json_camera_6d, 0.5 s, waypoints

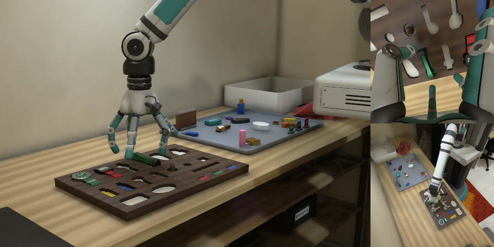R -111 59 1148, 0 97 24, -90 -10 43, 106, tips 0 -60 147, 113 -37 129, 36 50 147, -35 49 147, -113 -37 129. Base. Camera 1179, -1 -97 -24
{"arm": {"position": [-0.111, 0.059, 1.148], "rotation": [-0.444, 0.218, -0.869, -0.896, -0.104, 0.431], "gripper": 0.106, "thumb": [0.000, -0.060, 0.147], "index": [0.113, -0.037, 0.129], "middle": [0.036, 0.050, 0.147], "ring": [-0.035, 0.049, 0.147], "little": [-0.113, -0.037, 0.129]}, "base": [0.000, 0.000, 0.000]}

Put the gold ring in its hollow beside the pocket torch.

{"arm": {"position": [-0.112, 0.050, 1.146], "rotation": [-0.444, 0.219, -0.869, -0.896, -0.102, 0.432], "gripper": 0.109, "thumb": [0.000, -0.064, 0.148], "index": [0.113, -0.037, 0.130], "middle": [0.038, 0.052, 0.148], "ring": [-0.038, 0.052, 0.148], "little": [-0.113, -0.037, 0.129]}, "base": [0.000, 0.000, 0.000]}
